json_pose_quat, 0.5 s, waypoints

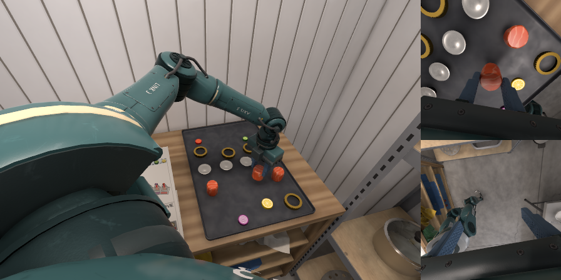R 113 -427 437, 0 0 -100, -34 -94 0, 110. L 510 302 90, 0 1 -100, -7 -100 -1, 40. Base. Head 50 42. Camera 83 64 635, 48 57 -67, 77 -64 0
{"right": {"position": [0.113, -0.427, 0.437], "rotation": [0.000, 0.985, -0.170, -0.001], "gripper": 0.110}, "left": {"position": [0.510, 0.302, 0.090], "rotation": [0.003, -0.999, 0.033, 0.001], "gripper": 0.040}, "base": [0.000, 0.000, 0.000], "head": [0.872, 0.731]}

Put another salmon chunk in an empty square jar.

{"left": {"position": [0.481, 0.342, 0.159], "gripper": 0.038}, "head": [0.870, 0.731]}
